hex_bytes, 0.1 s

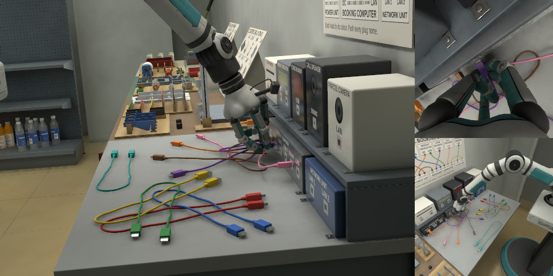R 114 336 1342, 42 91 3, -90 42 -7, 29, tips 0 28 100, 14 -2 148, 10 17 148, -10 17 148, -15 -2 148. Base. Camera 379, -2 23 97, 100 7 0

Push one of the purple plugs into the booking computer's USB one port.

7F97DC7F78197F17F0E3E8008008007DB7FA7F47ED7E37EE8027DD7F98217ED7F4800800800
